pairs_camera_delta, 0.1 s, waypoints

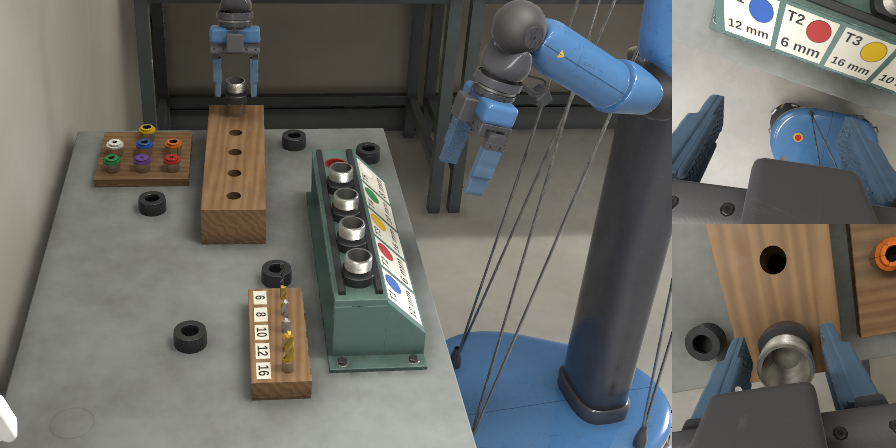R -197 -263 1897, -2 95 31, -100 1 -8, 58. L 187 -80 1429, -30 86 42, -25 -49 83, 94. Base. Camera 947, 4 -84 -54

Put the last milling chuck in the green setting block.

R: position x=+0 y=+0 z=+0 rotation rx=+0.0 ry=+0.0 rz=+0.2 grip=-28 | L: position x=+0 y=+0 z=+0 rotation rx=+0.4 ry=+0.1 rz=-0.1 | base forward=+0 left=-1 turn_left=+0.0
